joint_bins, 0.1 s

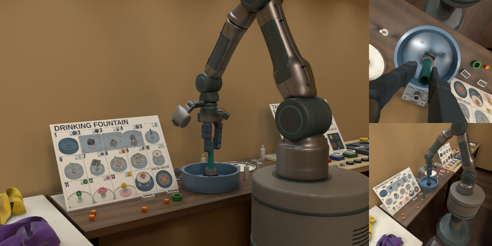R joints 4 19 126 0 35 -5, 448 -30 147, 0 0 -100, -1 100 0, 31. Torso joints 180. Base. Camera -619 1073 470, 73 -67 -14, -68 -74 -1

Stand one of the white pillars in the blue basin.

128 124 127 128 133 128 94 128 128 128 128
